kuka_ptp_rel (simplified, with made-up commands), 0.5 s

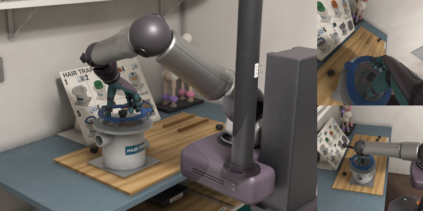R joints -75 54 -75 98 18 62 91, 505 92 200, 11 4 -99, 4 -100 -3, 83, tips 8 -1 125, 21 104 124, 4 91 125, -12 105 120, -28 95 107. Torso joints 730. Base. Camera -712 1014 685, 71 -64 -29, -67 -74 0

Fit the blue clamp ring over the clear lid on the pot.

PTP_REL {A1 0.34, A2 0.77, A3 0.90, A4 0.54, A5 0.63, A6 -1.15, A7 0.28}
GRIP(95.7)
